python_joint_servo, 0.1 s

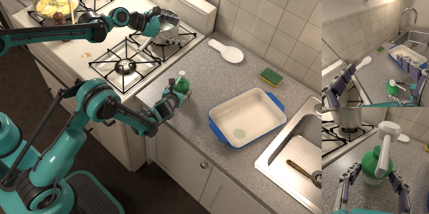R joints 6 50 154 37 42 135, 746 -150 58, 78 32 -54, 38 -93 0, 74. L joints -14 28 110 40 32 136, 779 -103 356, 74 -54 -41, -59 -81 0, 116. Torso joints 226. Camera 79 -660 1192, 39 37 -84, 69 -72 0
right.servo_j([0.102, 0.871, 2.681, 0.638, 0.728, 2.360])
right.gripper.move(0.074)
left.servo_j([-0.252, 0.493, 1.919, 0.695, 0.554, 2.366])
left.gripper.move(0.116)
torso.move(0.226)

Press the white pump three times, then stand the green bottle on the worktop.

right.servo_j([0.100, 0.872, 2.677, 0.626, 0.733, 2.369])
right.gripper.move(0.094)
left.servo_j([-0.252, 0.494, 1.918, 0.695, 0.554, 2.366])
